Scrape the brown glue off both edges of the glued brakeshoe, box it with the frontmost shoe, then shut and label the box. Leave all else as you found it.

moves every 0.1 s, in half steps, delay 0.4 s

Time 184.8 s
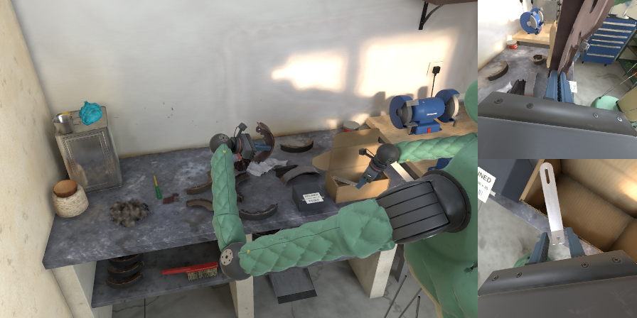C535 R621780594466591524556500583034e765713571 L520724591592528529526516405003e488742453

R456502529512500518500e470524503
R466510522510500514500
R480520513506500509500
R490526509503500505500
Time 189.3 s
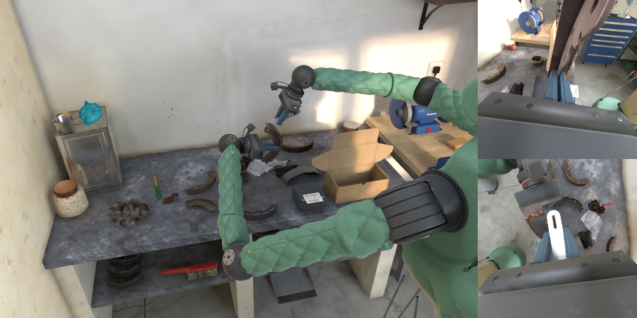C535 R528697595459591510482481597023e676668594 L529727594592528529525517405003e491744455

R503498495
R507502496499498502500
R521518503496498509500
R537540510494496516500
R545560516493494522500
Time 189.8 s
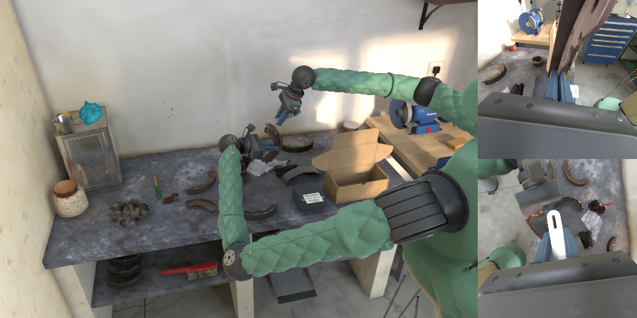C535 R528697595459591510482481597023e676668593 L529727593592527529525517405003e491744455

R540570519492494527500
R527582518490494529500
R516590515491494531500
R500598510493494530500
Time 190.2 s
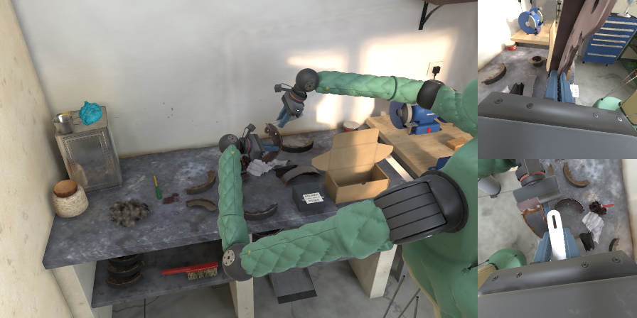C535 R531701596453588508482482597023e682674594 L529727593591528529525517405003e491744455

R489596507493492530500
R474590502491492531500e498600467
R467578498492494529500
R461566493494494526500
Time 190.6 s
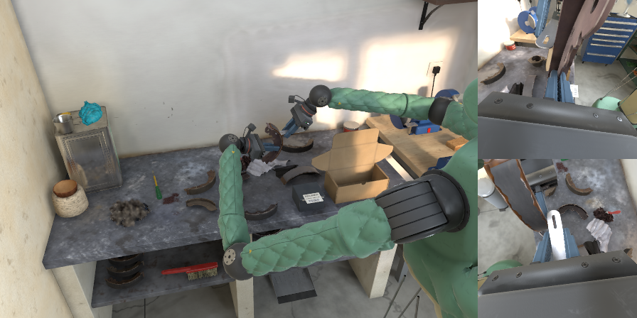C535 R536718601436577501482484597023e697693593 L529727593592528529525516405003e490744455

R461554491495494524500
R465538490494496520500
R473526490497498513500
R496504493499498502500
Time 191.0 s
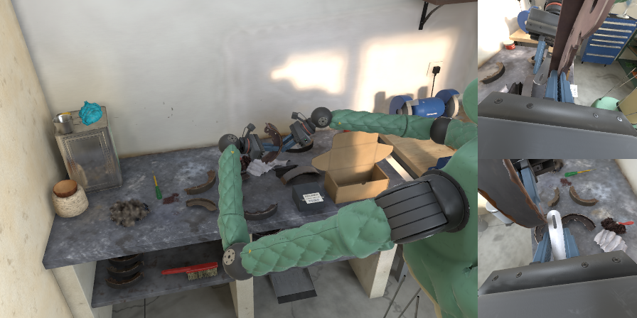C535 R531736602422562495482486597023e700712587 L529727593592528528525515404003e490744455

R522482497503500493500
R539462499505500485500
R547450499506502480500
R549434497507502476500
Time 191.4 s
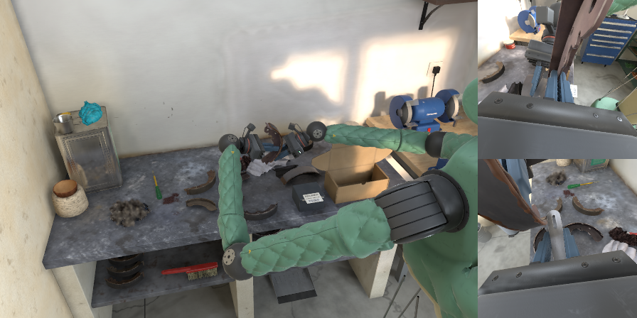C535 R523745602414551491482486597023e695723582 L529727593592528529525515404003e490744455

R546424493506502474500
R537412489507502470500
R525404484507504470500
R511398479507504468500
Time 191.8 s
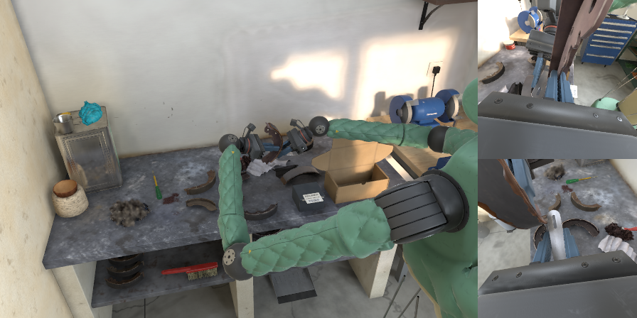C535 R529740602419558494482486597023e699716586 L529727593592528529525515404003e490744455

R498400476507504468500
R485406473507502470500
R477416471508502471500
R469428472506502474500
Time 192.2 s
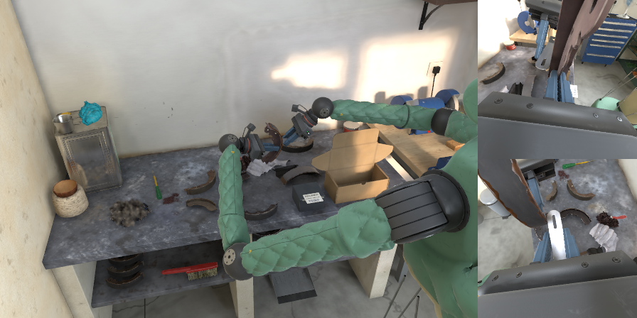C535 R536723601432573500483484597023e699698592 L529727593592528528525516404003e490744455

R465438475507502476500
R471454480504502481500
R477466483503502487500
R498490492501500498500
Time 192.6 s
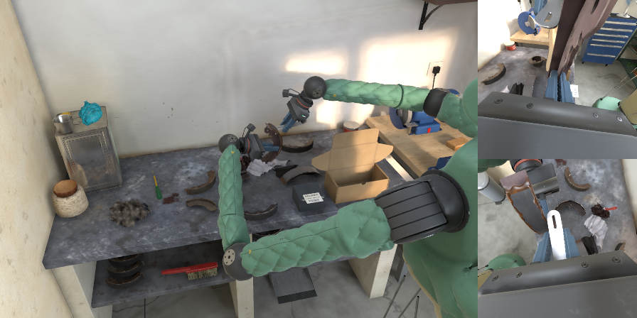C535 R533706597449586506482483597023e687679595 L529727593592528529525517405003e490744455

R521508501497498507500
R540530511495496515500
R544542514494496520500
R543564518493494522500
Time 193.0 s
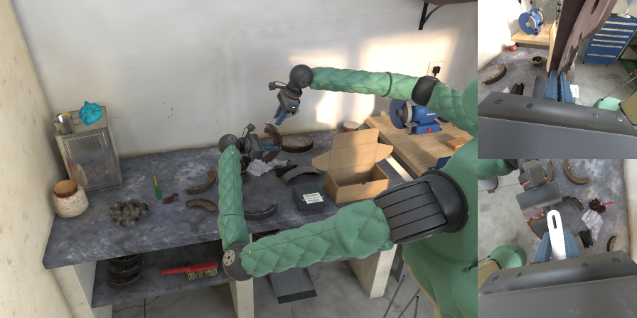C535 R527697594461591510482482597023e673666593 L529727593592527529525517405003e491744455

R535572518491494525500e563588497
R526586516492494529500e557600490
R515588513493494530500e550604484
R503598512491492531500
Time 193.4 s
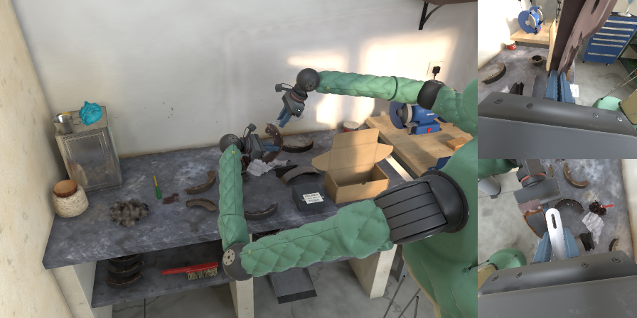C535 R531701596453588508482482597023e683674594 L529727593591528529525517405003e491744455

R490594509491492531500
R476590502493494530500
R467578498492494529500
R459566493494494526500
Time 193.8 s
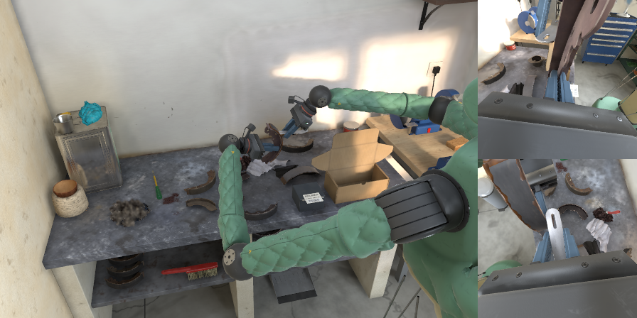C535 R536718600436577502483484597023e697692593 L529727593592528529525517405003e490744455

R458554489495494524500
R464538488496496519500
R471528489497496515500
R486512491
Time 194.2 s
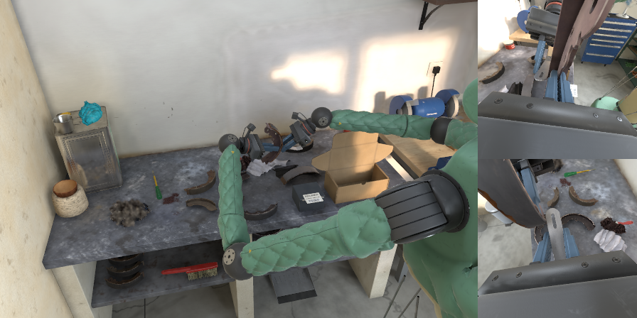C535 R531736602422562495482486597023e700712587 L529727593592528528525515404003e490744455

R496506493499498502500
hold
hold
R518484496503500495500
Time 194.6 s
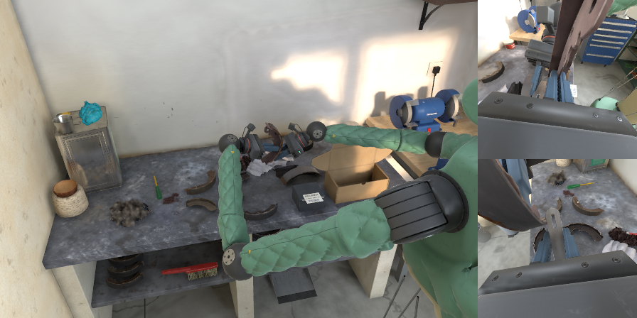C535 R523745602414550491482486597023e695723582 L529727593592528528525514404003e490744455

R531474499504500489500
R537464499505500485500
R533468498503500487500
R511486495501498498500
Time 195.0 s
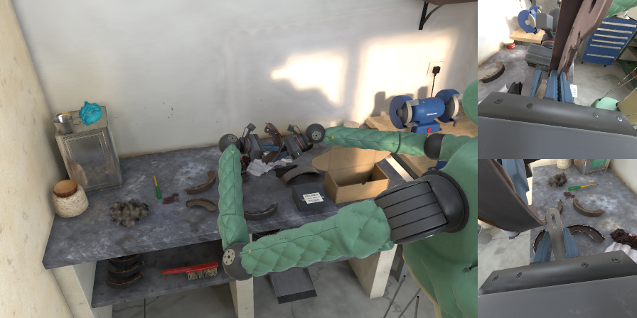C535 R522746601413549491482487597023e695724581 L529727593592528529525514404003e490744455

R488514493497496507500
R471530490495496514500
R469526489497496513500
R494506491499498504500
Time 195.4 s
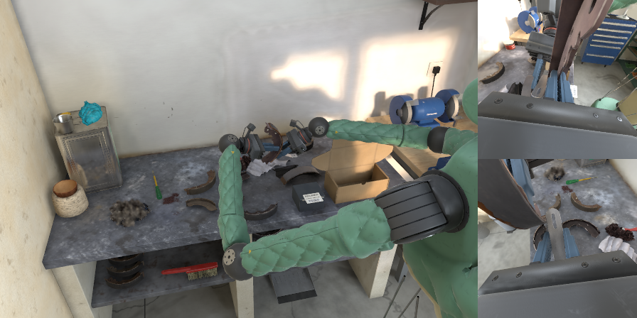C535 R527742602417556493482486597023e698718585 L529727593592528529525515404003e490744455

R524480496503500493500
R543460500505502485500
R549448499506502480500
R546434495507502476500
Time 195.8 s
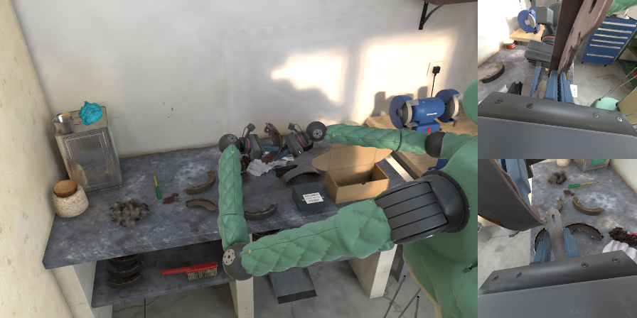C535 R523746602414551491481487597023e695723582 L529727593592528529525514404003e490744455

R544424494508502473500
R537412489507502470500
R527406485507502468500e470396530
R514396480509504467500e453392526
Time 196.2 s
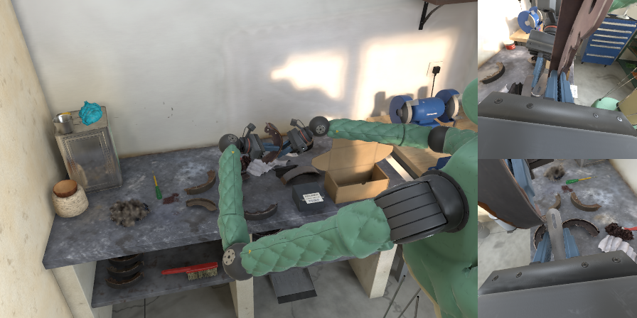C535 R529740602419558494482486597023e699716586 L529727593592528528525515404003e490744455

R500400475509504467500e436398517
R485406471507504470500
R475412471505502470500
R467426473506502474500
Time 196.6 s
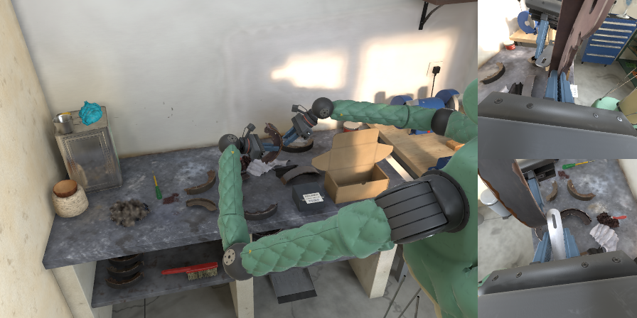C535 R536724601432573499482484597023e699698592 L529727593592528528525516404003e490744455

R465438475507502478500
R468454479504502483500
R477466483503502487500
R501490494500500498500
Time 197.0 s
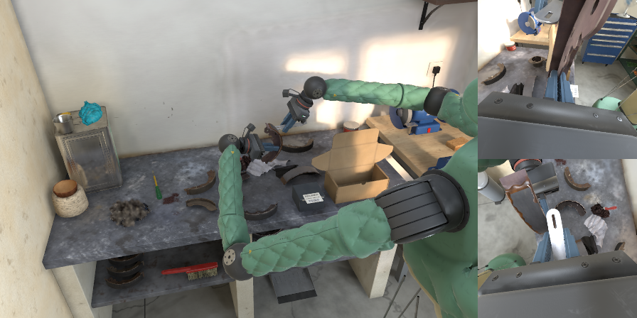C535 R533705597449586506482483597023e686677595 L529727593592528529525517405003e491744455

R521508503497498507500
R535526510495496514500
R533526509497496513500
R512506497499498502500
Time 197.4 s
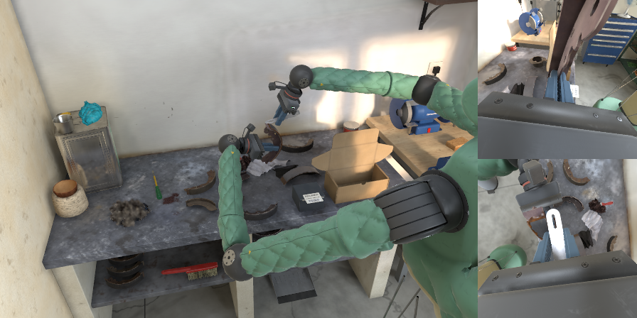C535 R526696594461592510482482597023e673665593 L529727593592527529525517405003e491744455

R487480487502500491500
R469464481503500485500
R469466481503500487500
R494488491501500498500
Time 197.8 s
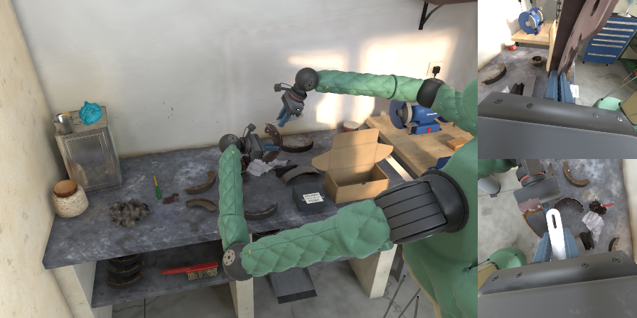C535 R531700596455589508482482597023e681671594 L529727593591528529525517405003e491744455

R524512505498498509500
R544534514494496516500
R549544517492494520500
R543558516493494524500
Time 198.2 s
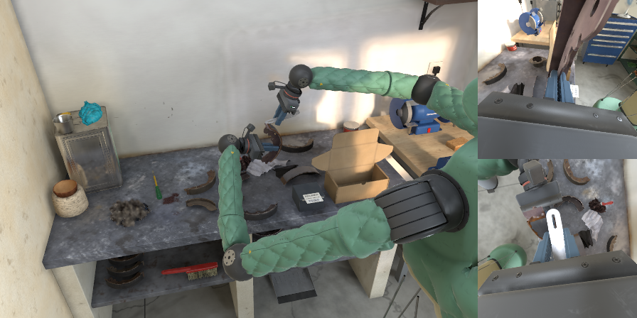C535 R527697594461592510482482597023e672665593 L529727593592527529525517405003e491744455

R535572516492494527500
R525586517492494529500
R514592515491494531500
R503596512491494531500
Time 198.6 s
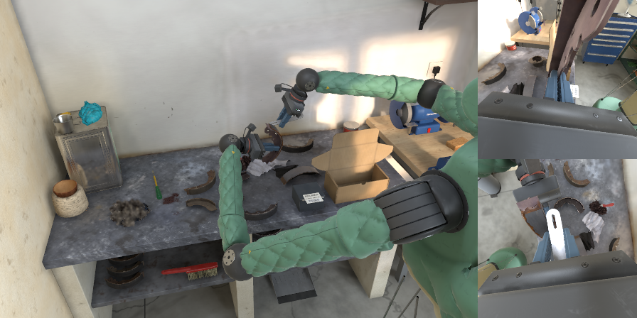C535 R530700596455589508482482597023e683673594 L529727593591528529525517405003e491744455

R490594509493494530500
R476588504493494530500
R467578500492494529500
R460566495494494526500
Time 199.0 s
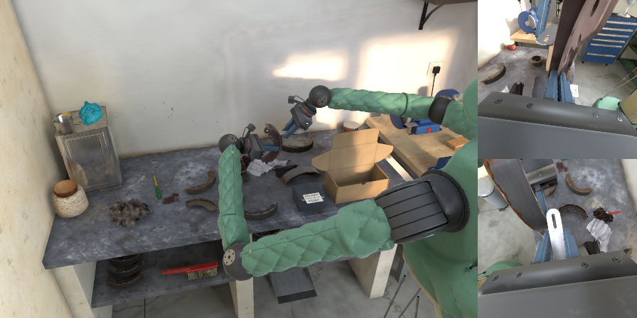C535 R536718600436577501482484597023e697692593 L529727593592528529525517405003e490744455

R459554491495494524500
R463538490496496519500
R471528490497496515500
R484514492498498509500
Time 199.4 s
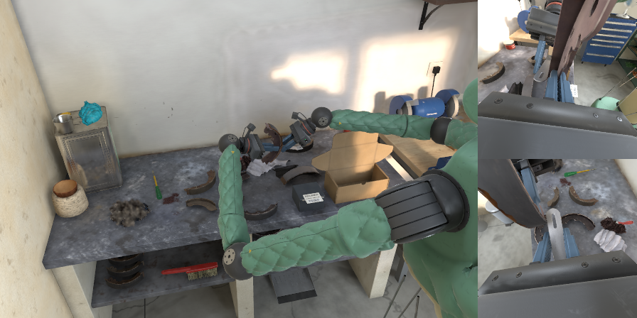C535 R531736602422562495482486597023e700712587 L529727593592528528525515404003e490744455

hold
hold
hold
R525490510501498496500
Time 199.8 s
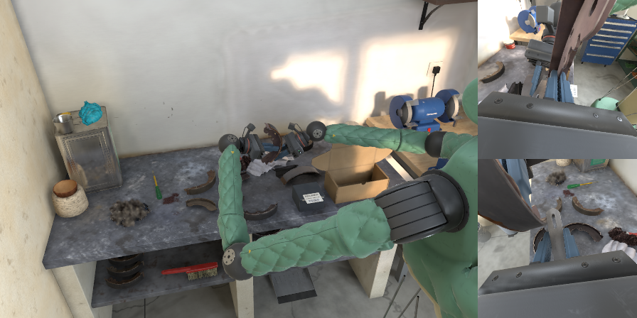C535 R523745602414551491482486597023e695723582 L529727593592528529525515404003e490744455

R548488521502498491500
R569498514504496493500
R571514487503494497500
R558520451506486499500e538512495
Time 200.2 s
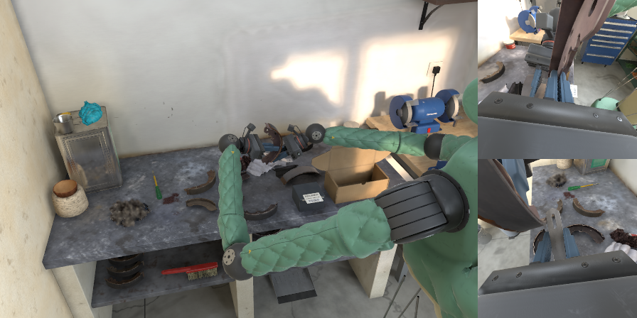C535 R522746602413549491482487597023e695724581 L529727593592528529525515404003e490744455

R533512422506480499500
R488496423506484499500
R454484445504492499500
R447478478502496500500
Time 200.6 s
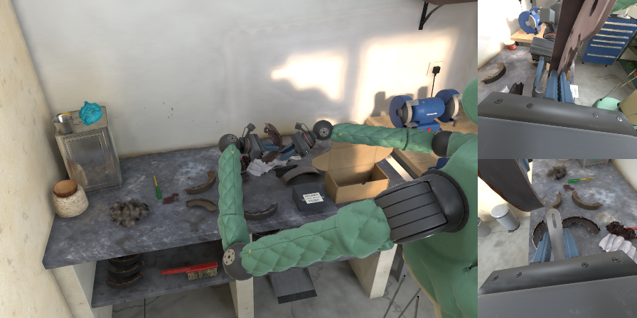C535 R534747603416553490479485597023e705723583 L529727594592528529525516405003e490744455

R464484504
R486488510
hold
R505492505
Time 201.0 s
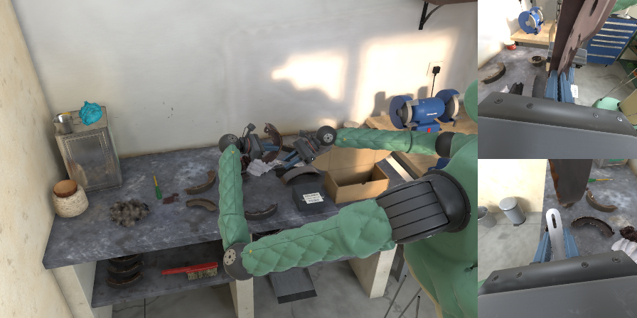C535 R533748590418554483469482593023e704723583 L529727593592528529526516405003e490744455

hold
hold
R500498502501504496500
R506496501504506489500
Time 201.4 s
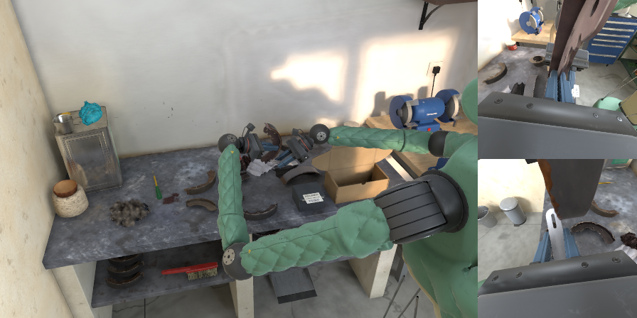C535 R528746590418555482467482593023e699722583 L528727594591528529526517405003e490744455

R523478503506506482500
R540456505507506478500
R550434503509506475500
R549420501510506471500
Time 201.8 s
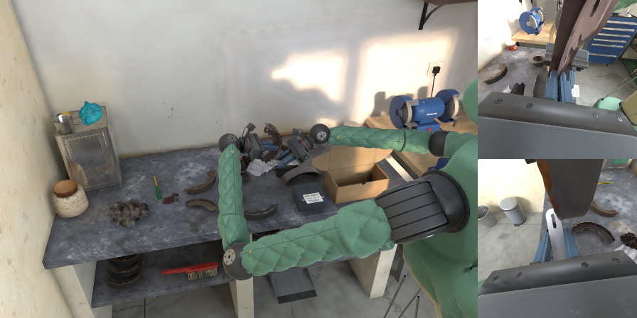C535 R528746590419556482467482593023e699721583 L528726594591528530526517405003e490744455

R538410497509508467500
R527400494508508465500
R512396489510508465500
R499396486511508467500
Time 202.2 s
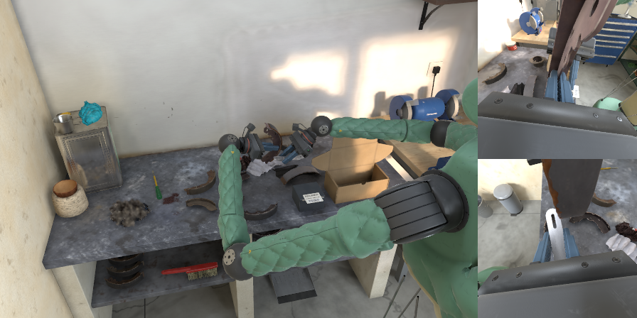C535 R534739590428568488468482593023e701710588 L529726594591528530526517405003e491744455

R486404483511508467500
R475410483509508469500
R469426483508506473500
R467438483509506475500
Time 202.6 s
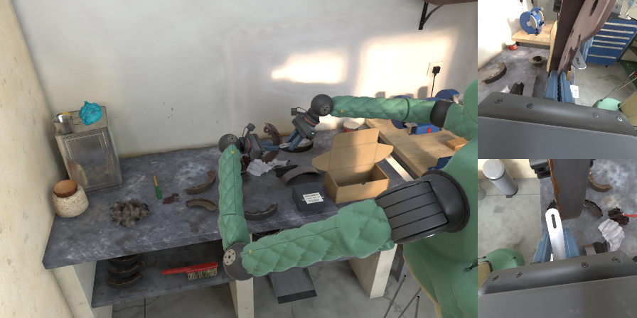C535 R539721589445584495467485593023e695690594 L529726594591528530526515405003e490744455

R472452484508504480500
R476464487505504486500
R499490496501502498500
R520510508498500509500
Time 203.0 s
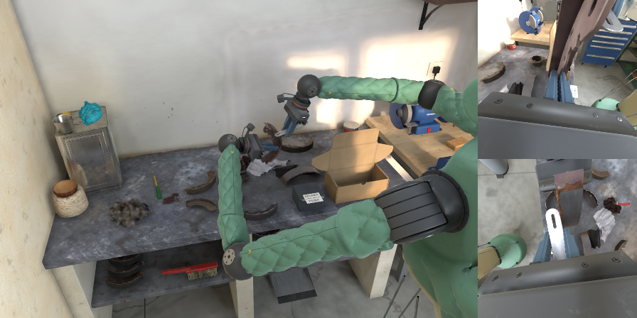C535 R534704585465594502467486594023e679670594 L529727594592528529526514404003e490744455

R537530518496498517500
R542542523495498524500
R542560523494498528500
R536572520493496530500e575594503
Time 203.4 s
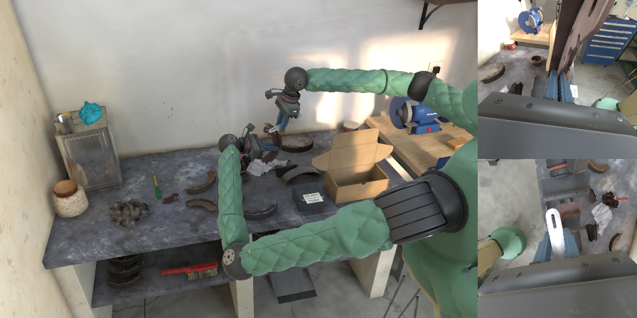C535 R529698582475597505468486594023e669662592 L529727594592528529525515404003e491744456

R525584519491496533500e571602495
R514592517492496535500
R502598516490496535500
R489594513490496535500
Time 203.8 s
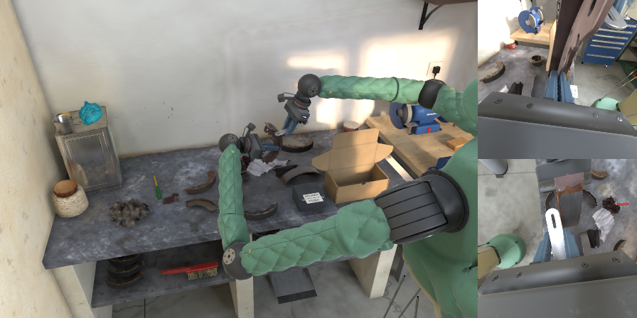C535 R536707586461592501467485593023e683674595 L529727594592528529526514404003e490744456

R474588510492496535500
R464580504491496533500
R457566502493498530500
R459550500494498526500
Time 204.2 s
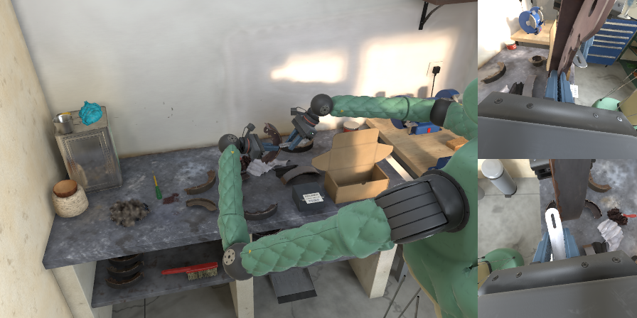C535 R539726589441580493467484593023e698694593 L529727594591528529526515405003e490744455

R463536499495498522500
R471524501495500515500
R496502501499502504500
R521480503503504493500
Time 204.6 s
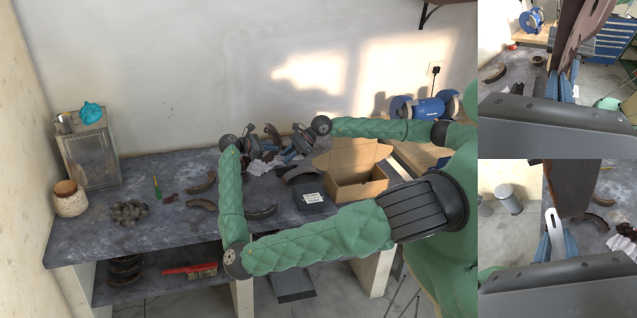C535 R532743590425564486467482593023e699714586 L529727594591528529526516405003e490744455

R540460505505504485500
R547446505507506478500
R548434503508506473500
R548420501508506471500
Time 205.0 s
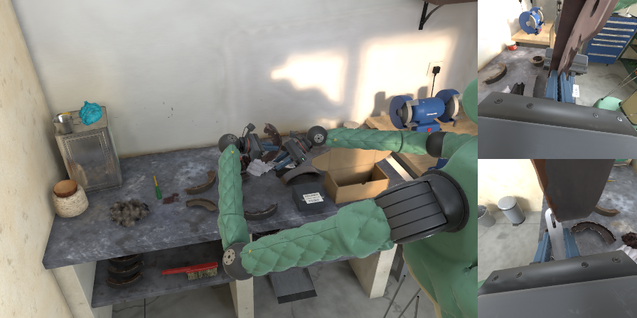C535 R526749590419556483468482593023e697722583 L529727594591528529525517405003e491744455

R538408495509508469500
R527400492511508467500e464392529
R512394489510508465500
R501398485508508465500
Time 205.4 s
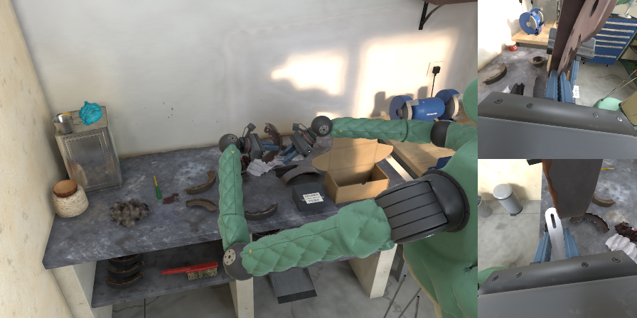C535 R534740590428568488467482593023e700710588 L529726594591528530526517405003e491744455

R486402483509508467500
R475410481509508467500
R469426481510506471500
R465436482509506475500
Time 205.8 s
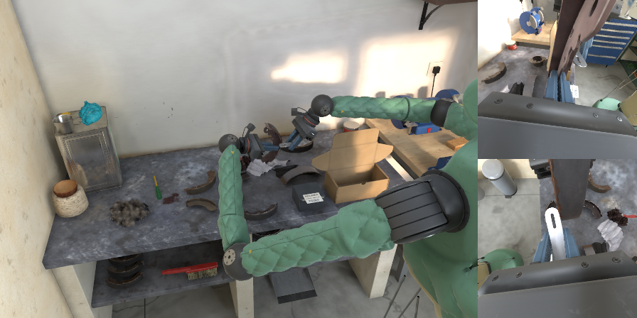C535 R539724589442581494467483593023e696689594 L529727594591528530526516405003e490744455

R469452483508504480500
R476462487505504485500
R488478493
R500490498501502498500
